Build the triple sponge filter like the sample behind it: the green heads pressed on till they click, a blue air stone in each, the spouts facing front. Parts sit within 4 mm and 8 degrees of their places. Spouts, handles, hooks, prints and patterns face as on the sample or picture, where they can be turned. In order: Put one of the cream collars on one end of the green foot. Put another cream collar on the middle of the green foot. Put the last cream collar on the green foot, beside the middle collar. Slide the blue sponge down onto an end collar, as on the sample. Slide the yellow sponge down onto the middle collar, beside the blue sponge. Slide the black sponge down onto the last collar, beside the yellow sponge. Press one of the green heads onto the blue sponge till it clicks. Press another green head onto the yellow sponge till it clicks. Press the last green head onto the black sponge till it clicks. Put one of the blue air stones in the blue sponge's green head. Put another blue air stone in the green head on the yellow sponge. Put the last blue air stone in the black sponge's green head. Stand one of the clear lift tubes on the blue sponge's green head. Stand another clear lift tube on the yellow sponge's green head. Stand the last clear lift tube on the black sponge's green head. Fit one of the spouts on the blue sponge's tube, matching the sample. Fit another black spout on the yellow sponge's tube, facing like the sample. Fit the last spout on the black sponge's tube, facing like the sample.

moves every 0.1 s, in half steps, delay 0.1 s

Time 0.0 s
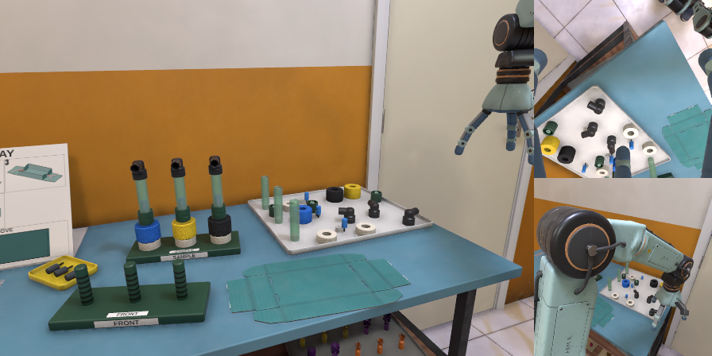C517 R629546434500600499425499434142t500418647i571541647m429541647e625444357

hold
B504503498
B512510493
B523518487
B530524483
B532525483
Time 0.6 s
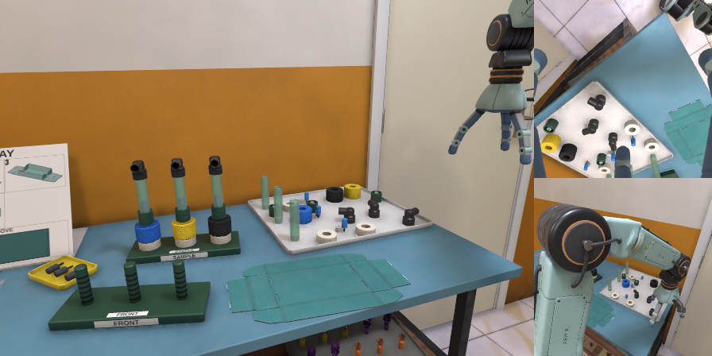C517 R622546436500600499423499437142t500418647i571541647m429541647e615444359

B527521485
B517513491
hold
B500500500
B499499499
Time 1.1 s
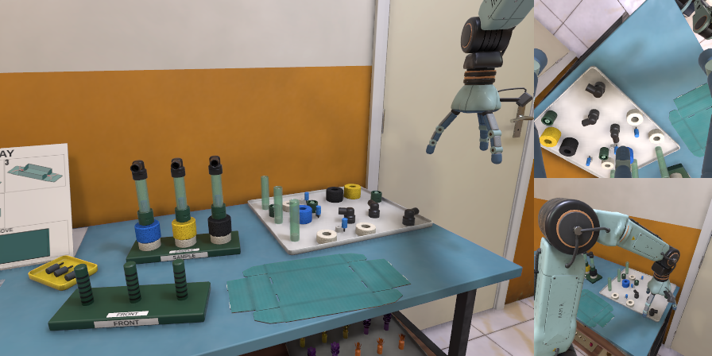C517 R615546439500600499421499439142t500418647i571541647m429541647e606444362

B501501499
B503502498
B504503498
B504503498
B505504498
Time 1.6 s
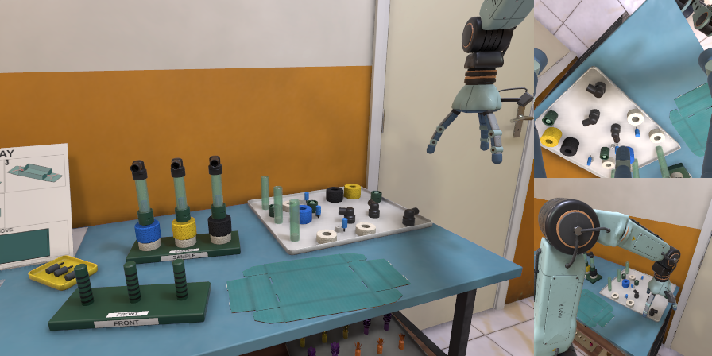C517 R614546439500600499420499439142t500418647i571541647m429541647e604444362

B506505497
B506505496
B506505496
B507505496
B507506496
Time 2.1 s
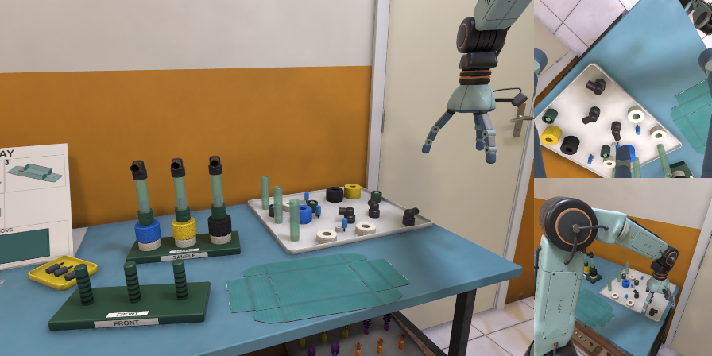C517 R611546440500600499420499441142t500418647i571541647m429541647e601444363

B508506496
B508506496
B508506495
B508507495
B508507495
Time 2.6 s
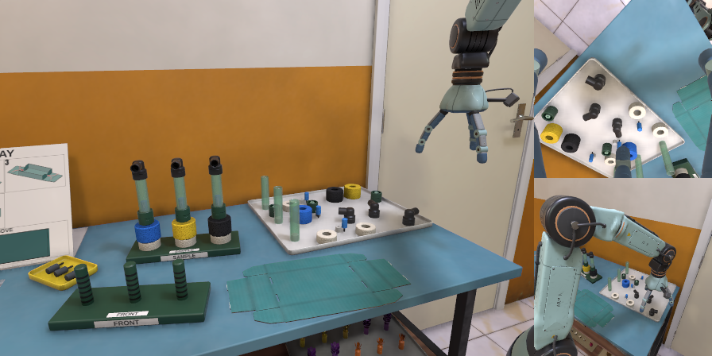C517 R608546441500600499419499442142t500418647i571541647m429541647e596444365

B508507496
B509507495
B509506495
B508506495
B508506496
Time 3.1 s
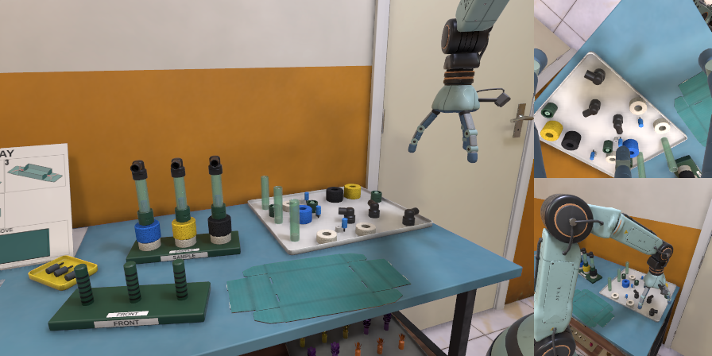C517 R604546443500600499418499443142t500418647i571541647m429541647e591444366

B508506496
B507506496
B507506496
B506505496
B506505497
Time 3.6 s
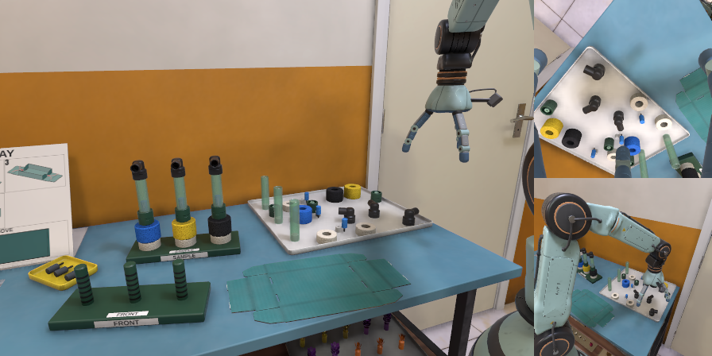C517 R600546444500600499417499445142t500418647i571541647m429541647e586444368

B505504497
B505504497
B504503498
B504503498
B503502498
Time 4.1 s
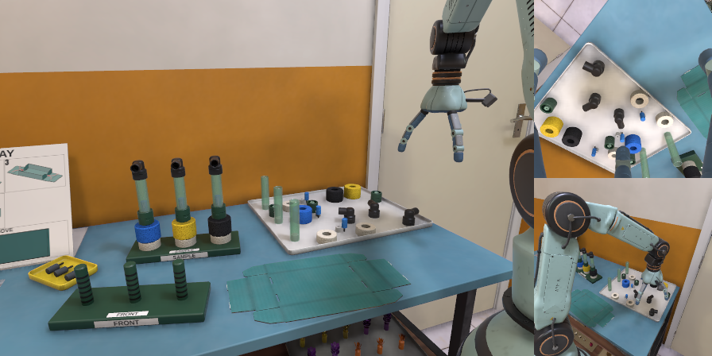C517 R598546445500600499416499445142t500418647i571541647m429541647e583444369

B502502499
hold
hold
hold
hold
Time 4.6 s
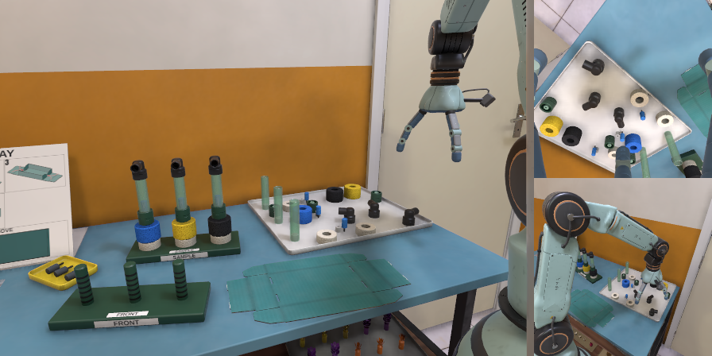C517 R598546445500600499416499446142t500418647i571541647m429541647e583444369

hold
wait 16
R500492500e500492500
R499476503e500476500
R499460503e502460499
R497450503e502452499
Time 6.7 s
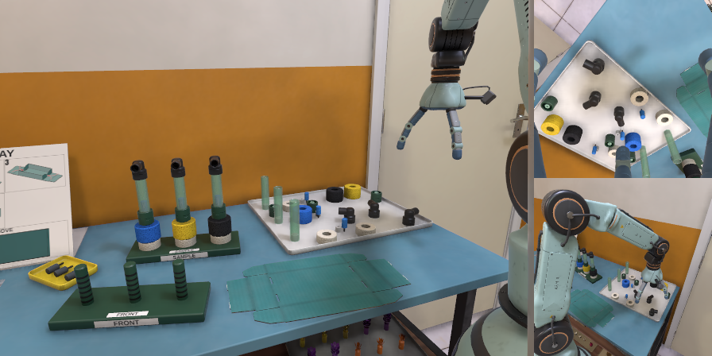C517 R598543445500600500416499446142t500418647i571541647m429541647e583440369

R499448503500500500500e502450499
R500456500e503450501
R501470497e505452507
R501488497e506462511
hold
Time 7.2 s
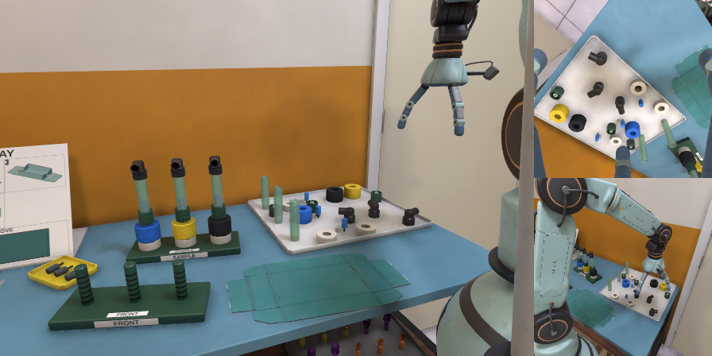C517 R598531445499600500416499446142t500418647i571541647m429541647e584427370

hold
R504500494
hold
hold
B501503500
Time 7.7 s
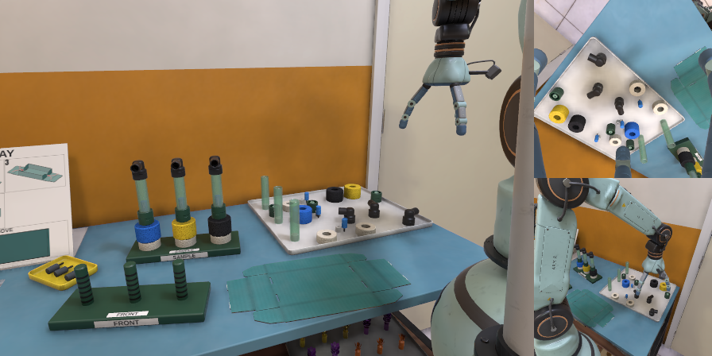C517 R598531445500600500416499446142t500418647i571541647m429541647e584427370

B503510500
R497498499 B505518500
B506523500
B505522500
B504516500
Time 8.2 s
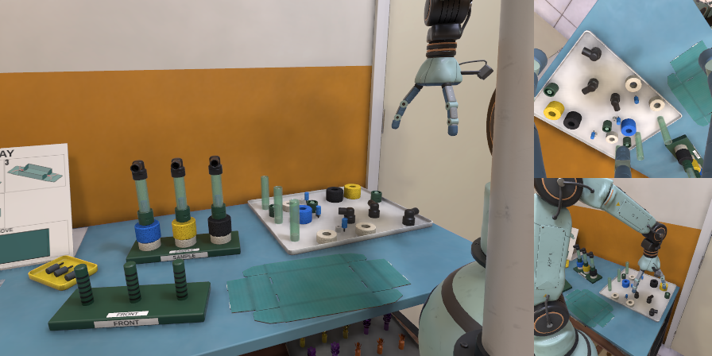C517 R590531443500600500416500446142t500418647i571541647m429541647e575427367

B502507500
hold
hold
hold
hold
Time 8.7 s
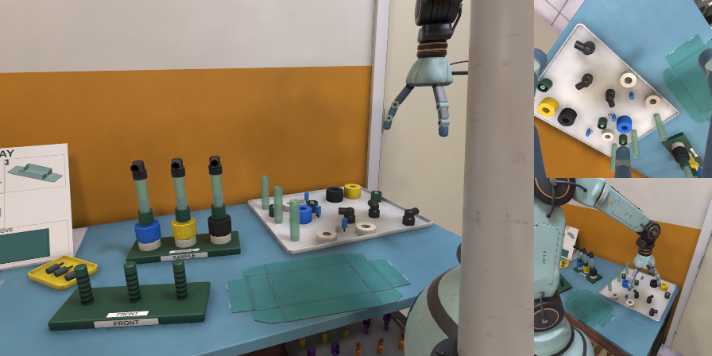C517 R588531442499600500416499446142t500418647i571541647m429541647e573427367

hold
hold
hold
R488500508t500512500i490494500m510494500
R473500520500502500500
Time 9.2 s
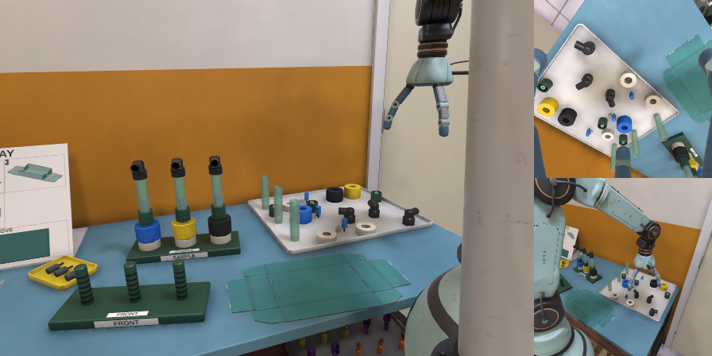C517 R587531442500600500416499446142t500419647i570541647m430541647e573427367

R455500535500504500500t500511499i491495499m509495499
R441500548500504500500t500507499i491495499m509495499
R427500557500506500500t500506500i490495500m510495500
R419502564500506500500t500505500i489494500m510494500
R417504565501506502500t500506500i489494500m511494500
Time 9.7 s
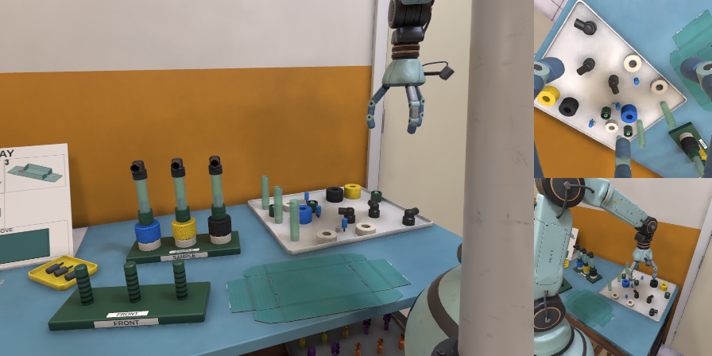C517 R572531453500600499414500449110t500435647i554531647m446531647e569431377

R415506566501506502500t500507500i490494500m510494500
R416510563501506502500t500508500i490494500m510494500
R419514564501506502500t500508500i490494500m510494500
R419520564503506501500t500509500i491495500m509495500
R418526563502506499500t500509500i496497500m504497500
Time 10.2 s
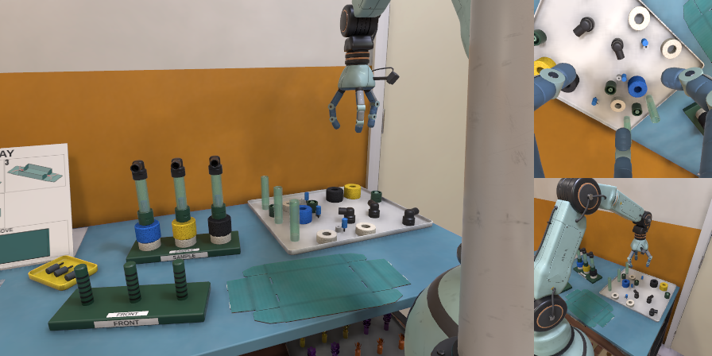C517 R549534471500600499411500454079t500446647i538522647m461522647e561441393

R422532561500506500500t500510500i497498500m503498500
R424540561501506502500t500501500i498499500m502499500
R427550557501506502500t500503500i492496499m508496499
R432560553503506501500t500505500i499500500m501500500
R439570549503506501500t500505500
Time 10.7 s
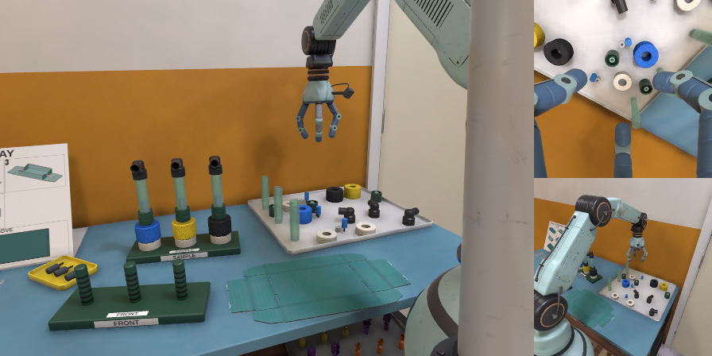C517 R528545486501600498409500459063t500455647i532519646m468519646e551459409

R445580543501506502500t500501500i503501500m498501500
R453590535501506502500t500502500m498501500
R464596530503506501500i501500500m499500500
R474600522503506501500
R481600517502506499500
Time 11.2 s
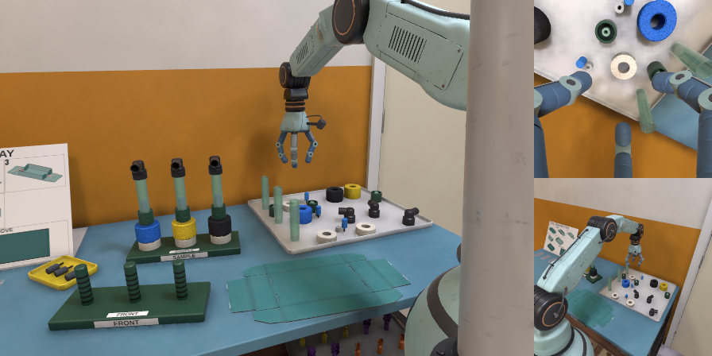C517 R514568496500600499407500464063t500460647i534519646m466520646e543481420

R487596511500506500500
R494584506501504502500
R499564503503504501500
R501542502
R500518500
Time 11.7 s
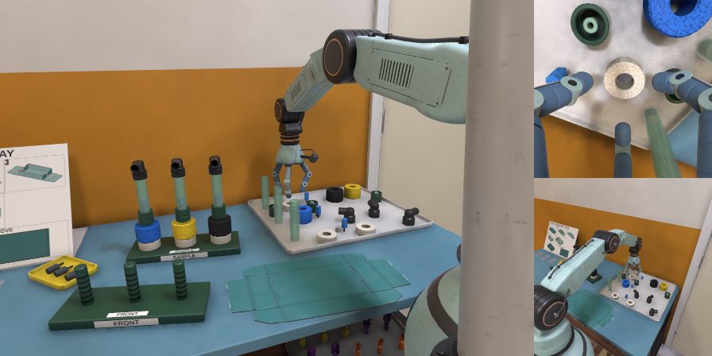C517 R512590498500600499405500469063t500460647i534519646m466519646e541495424

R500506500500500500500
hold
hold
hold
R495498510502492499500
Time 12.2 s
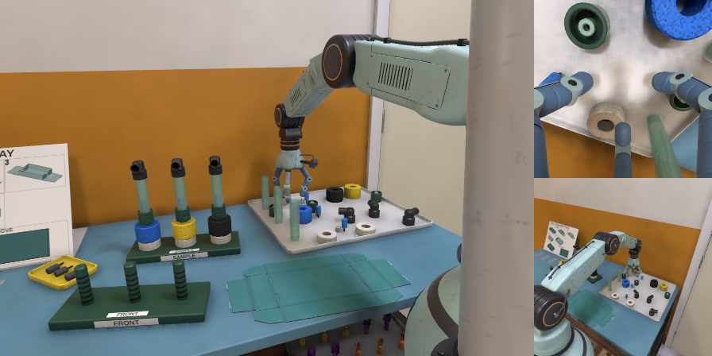C517 R512592498500600499405500469063t500460647i534519646m466519646e541495424

R490496520506482500500
R486492528508474499500
R483488531508470499500
R484492533509468501500
R484494533510468503500
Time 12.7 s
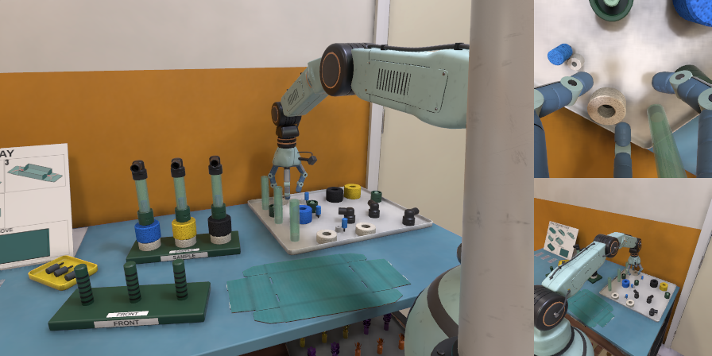C517 R509590504500600505413502450063t500460647i534519646m466519646e540502425

R485506529510470503500
R487520524510470503500
R493532515509474501500
R498538507507482502500
R501536502503490501500
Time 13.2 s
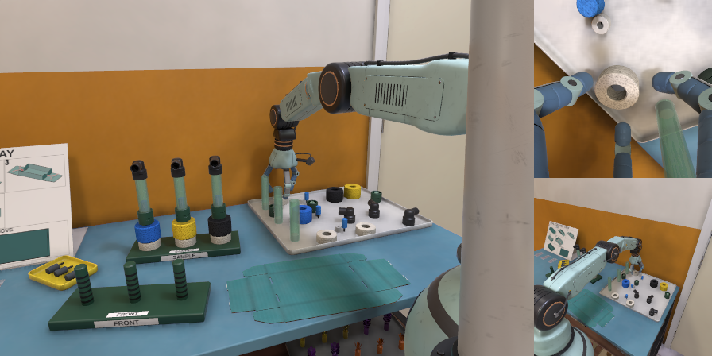C517 R506595511496599512430505429063t500460647i534519646m466519646e540509425

R500530500
R500518500
hold
hold
hold
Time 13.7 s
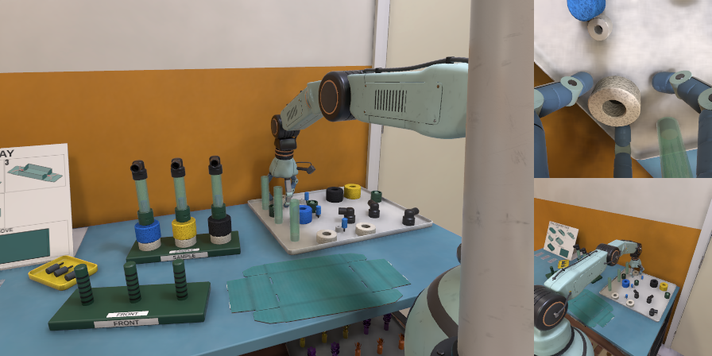C517 R506600511495599512432505427063t500460647i534519646m466520647e540512426

R496500508503500501500t500505500i496498500m504498500
R493500515505500502500
Rt500505500i496498500m504498500
R497500503t500505500i496498500m504498500
R498498501502500499500t500505500i496498500m504498500
